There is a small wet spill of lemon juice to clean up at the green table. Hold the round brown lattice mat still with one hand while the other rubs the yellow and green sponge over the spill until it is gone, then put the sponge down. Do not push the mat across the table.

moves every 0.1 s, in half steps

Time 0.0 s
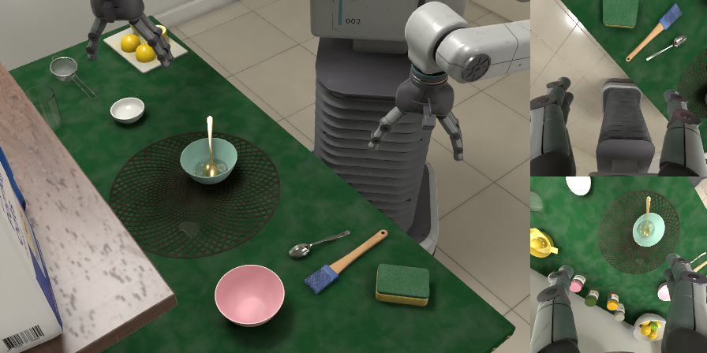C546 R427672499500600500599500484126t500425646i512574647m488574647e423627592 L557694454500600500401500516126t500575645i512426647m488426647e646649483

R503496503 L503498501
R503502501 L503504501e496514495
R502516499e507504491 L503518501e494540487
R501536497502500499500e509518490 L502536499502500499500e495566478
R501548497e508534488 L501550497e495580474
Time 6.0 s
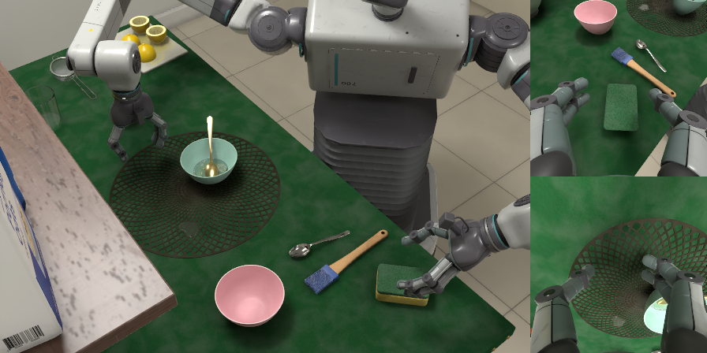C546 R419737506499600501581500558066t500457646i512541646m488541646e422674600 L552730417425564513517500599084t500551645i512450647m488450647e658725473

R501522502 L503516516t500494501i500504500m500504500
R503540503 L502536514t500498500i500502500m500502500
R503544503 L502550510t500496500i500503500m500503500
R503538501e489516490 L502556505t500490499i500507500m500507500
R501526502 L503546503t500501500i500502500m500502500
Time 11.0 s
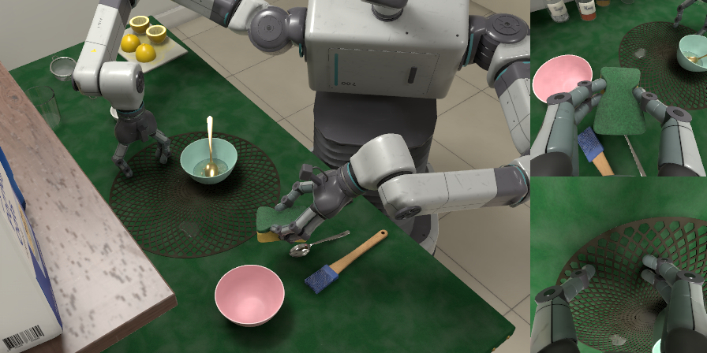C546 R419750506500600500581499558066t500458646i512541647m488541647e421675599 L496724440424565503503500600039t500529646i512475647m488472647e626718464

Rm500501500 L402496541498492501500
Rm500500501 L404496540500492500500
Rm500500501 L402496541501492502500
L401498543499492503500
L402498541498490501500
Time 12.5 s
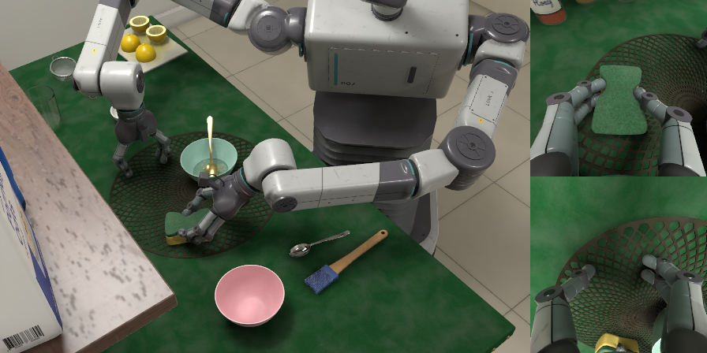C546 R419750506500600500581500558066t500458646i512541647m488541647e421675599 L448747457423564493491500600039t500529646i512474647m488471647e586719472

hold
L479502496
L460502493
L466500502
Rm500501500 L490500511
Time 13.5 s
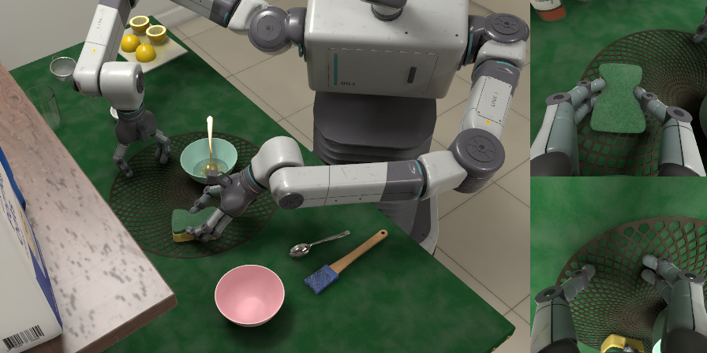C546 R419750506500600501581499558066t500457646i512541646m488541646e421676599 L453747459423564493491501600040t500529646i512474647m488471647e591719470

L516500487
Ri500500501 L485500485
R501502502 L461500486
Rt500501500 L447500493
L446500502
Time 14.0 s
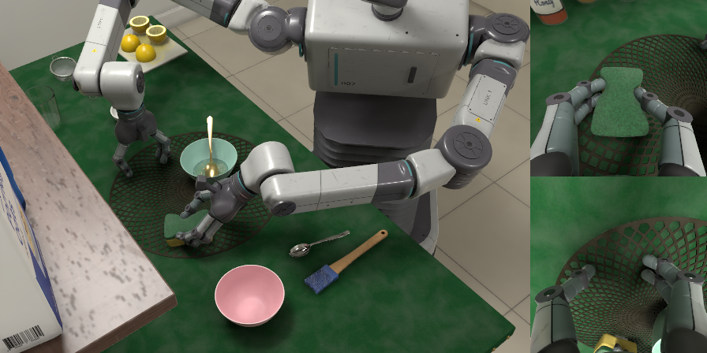C546 R419750506500600501581500558066t500458646i512541647m488541646e421676599 L447747456424564493491500600040t500530646i512474647m488472647e585719473

L463500510
R503502501 L489500516
L521500517
L544500516
L559500509
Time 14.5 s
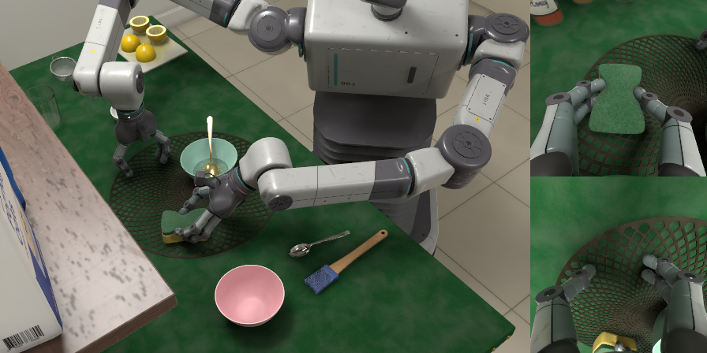C546 R419750506500600501581499558066t500458646i512541647m488541647e421675599 L447747459423564493491501600040t500529646i512473647m488471647e585719473

L559500500
L540500491
L516500487
R502502504 L484500494
L464498498
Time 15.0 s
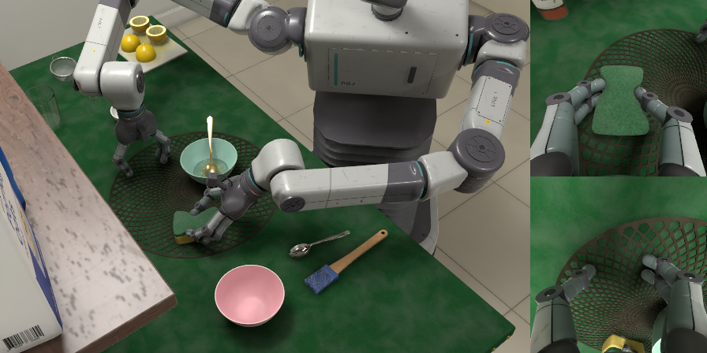C546 R419750506500600501581500558065t500458646i512541647m488541647e421675599 L451747457423564493492500600040t500530646i512474647m488472647e591719470

L470482502
L487464501
R503502501 L502432499
L513408499
Rt500499500 L534408492
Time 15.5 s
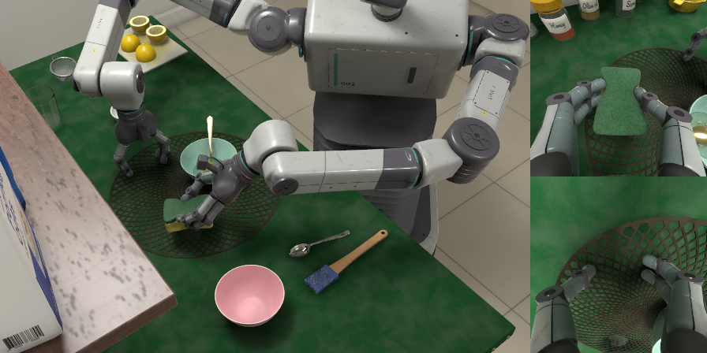C546 R419750506500600501581499558065t500458646i512541647m488541647e421675599 L450732457424564493492500600039t500530646i512474647m488472647e587713471

L554426483
L556452478
L546476484
L525492493
R501502502
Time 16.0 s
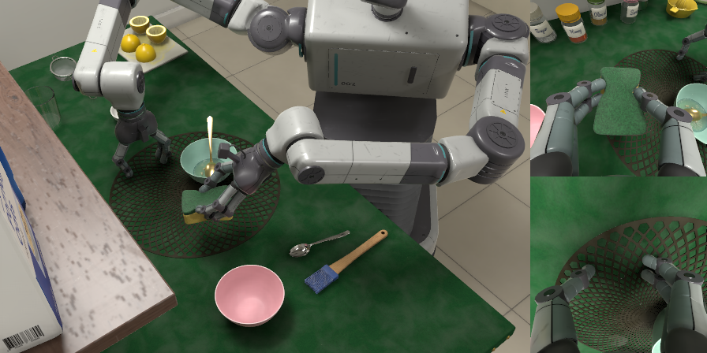C546 R419750506500600501581499558066t500458646i512541647m488541647e421675599 L460724453424564493491500600039t500529646i512474647m488472647e596709467

L501498502
hold
hold
hold
R503490501 L515496495500502500500
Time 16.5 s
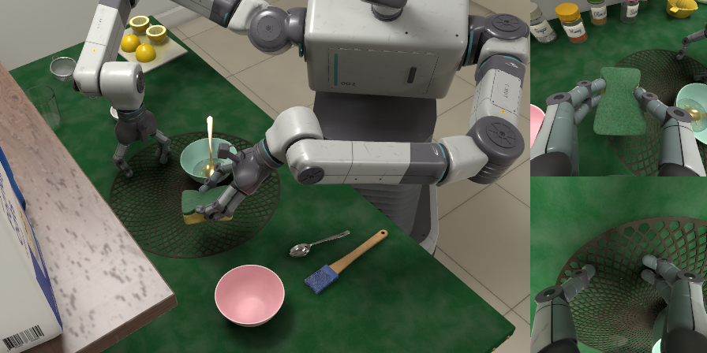C546 R419750506500600501581499558066t500458646i512541647m488541647e421675599 L460724453424564493492500600039t500529646i512474647m488472647e596709467

R503474501 L534496487500504500500
R503450501 L560496478500506500500
R503434503 L581496471500508500500
R502428504 L599498466500508500500
R502428504e495504493 L602498464500508500500
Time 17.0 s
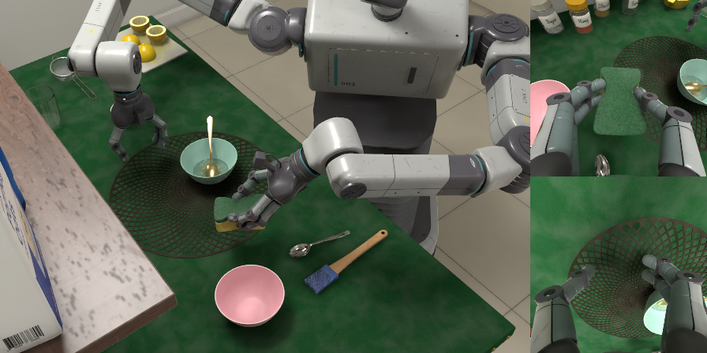C546 R419736506500600500581500558067t500458646i512541647m488542647e422673601 L479724446423564497497501600039t500529646i512474647m488472647e610713464

R493430505m500499500 L603498462500510500500
R489432509 L603498462502510499500
R479438518 L603498462502510499500
R471448524 L601496462500508500500
R470462522 L601498462500508500500
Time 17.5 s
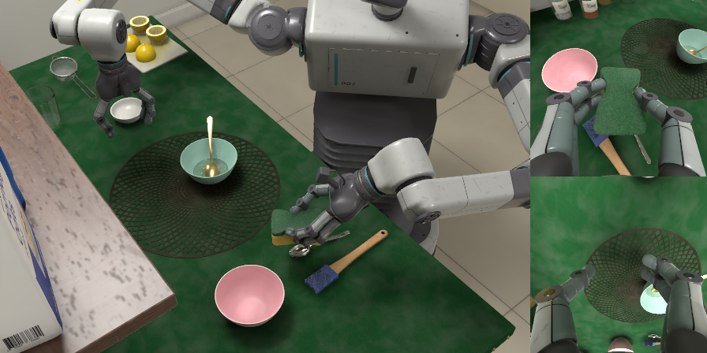C546 R414721510500600500581500558066t500458646i512541647m488541647e424672603 L506724436423564503505501600039t500529646i512474647m488472647e632719464

R476476519 L602498460500508500500
R486488513 L604498459500510500500
L601498462500510500500
L603498462502510499500
L603500462502508499500
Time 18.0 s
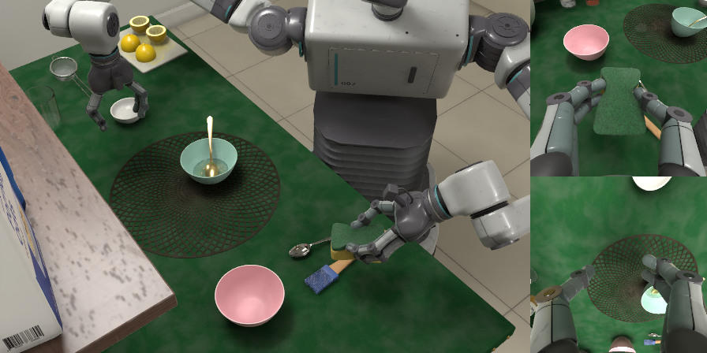C546 R411719511500600500581500558066t500458646i512541647m488541647e425671605 L533724426424564510513500599039t500529646i512474647m488472647e648722469

L600508463500508500500
L596522465500508500500
L572552475
L549578483
L523582492499502498500
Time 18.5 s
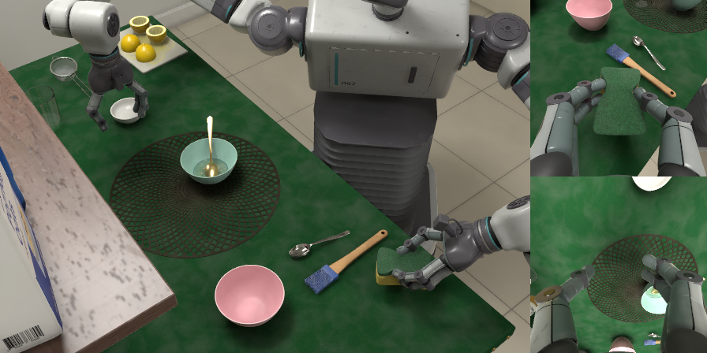C546 R411719511500600500581500558066t500458646i512541647m488541647e425671605 L552737419424564514518500598039t500529646i512474647m488472647e659728474

L510568498
L501546502
L501530502e501508502
R503496501 L501516502
hold
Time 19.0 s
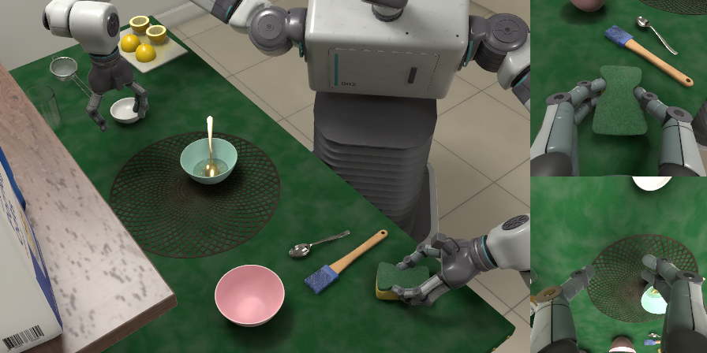C546 R411719511500600500581500558066t500458646i512541647m488541647e425671604 L552747419425564514518500598039t500529646i512474647m488472647e661732476

hold
hold
Lt500497500i500501500m500502500
Lt500507500i500491500m500493500
Lt500517500i500481500m500483500
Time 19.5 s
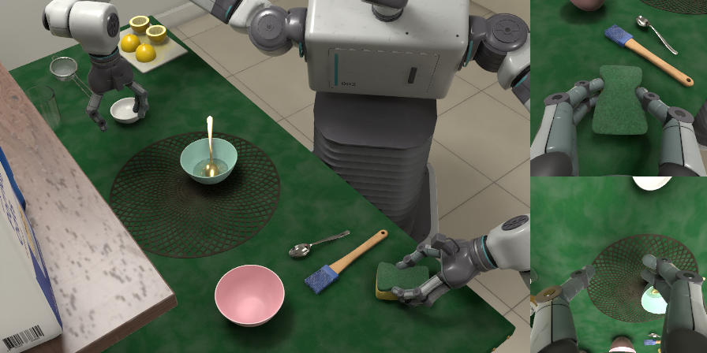C546 R411719511500600500581500558066t500458646i512541647m488541647e425671604 L552747419425564514518500598050t500535646i512469647m488467647e661732476

Lt500518499i500480499m500482499
Lt500515499i500483499m500485499
Lt500507499i500492499m500493499
Lt500502500i500497500
hold
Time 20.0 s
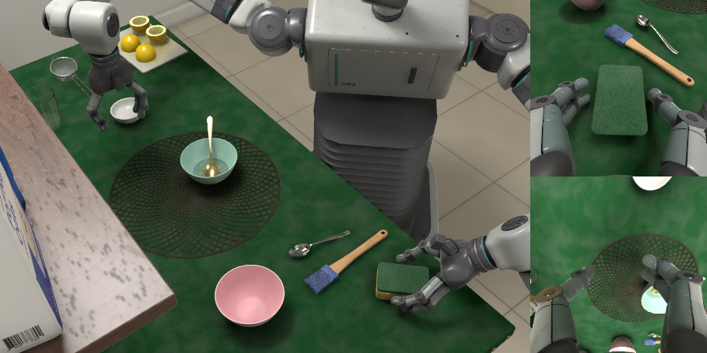C546 R411719511500600500581500558066t500458646i512541647m488541647e425671604 L552747419425565514518500598083t500551645i512451646m488451646e660732476

L503488501
L503476501
L503452501
L502428504
L501410502
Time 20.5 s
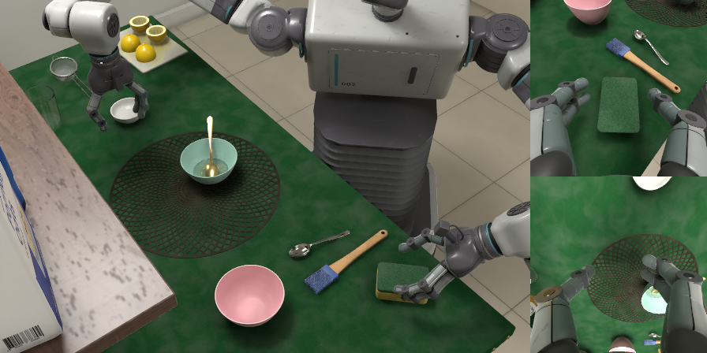C546 R411719511500600500581500558066t500458646i512541647m488541647e425671604 L552736419425565514518500598083t500551646i512451647m488451646e660728475

L501408502
L503418501
L503440501
L503464501
L503484501
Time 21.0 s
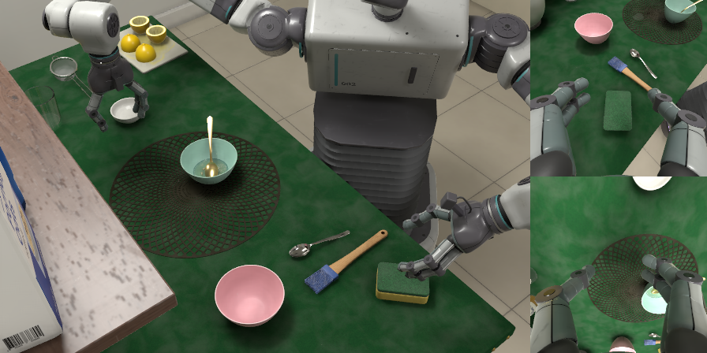C546 R411719511500600500581500558066t500458646i512541647m488541647e425671604 L552721419425565514518500598083t500551646i512451647m488451646e657721472

hold
hold
hold
hold
hold
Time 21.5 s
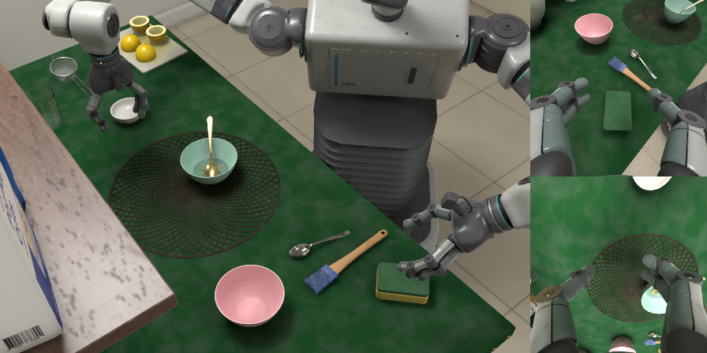C546 R411719511500600500581500558066t500458646i512541647m488541647e425671604 L552721419425565514518500598083t500551646i512451647m488451646e657721472

hold
hold
hold
hold
hold
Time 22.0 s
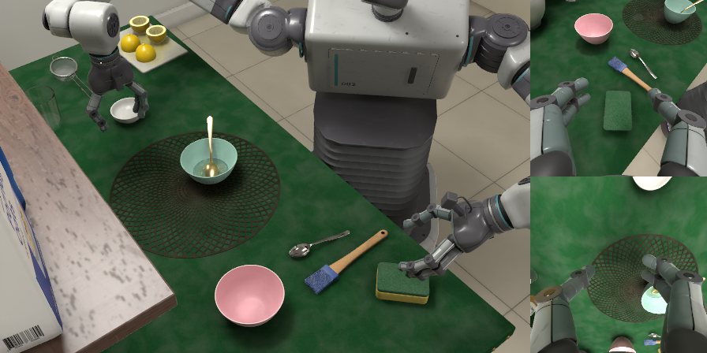C546 R411719511500600500581500558066t500458646i512541647m488541647e425671604 L552721419425565514518500598083t500551646i512451647m488451646e657721472

hold
hold
hold
hold
hold
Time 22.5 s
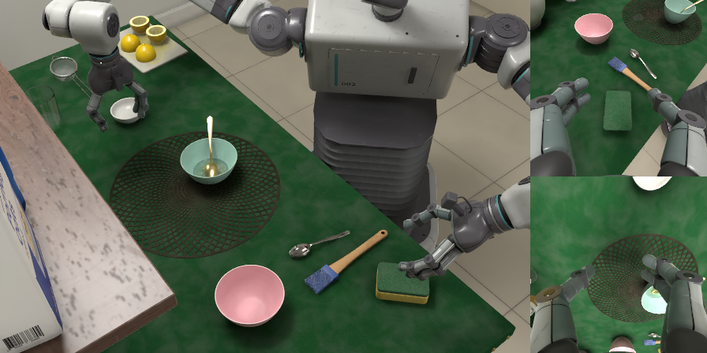C546 R411719511500600500581500558066t500458646i512541647m488541647e425671604 L552721419425565514518500598083t500551646i512451647m488451646e657721472

done
